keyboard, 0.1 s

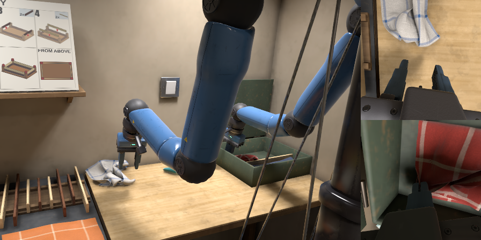R 245 506 1299, -11 97 21, 72 22 -66, 2. L -158 441 996, -14 95 27, 95 6 30, 44. Base. Camera 549, 1 26 97, 100 -5 0

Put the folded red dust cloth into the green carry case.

R> f1 z18
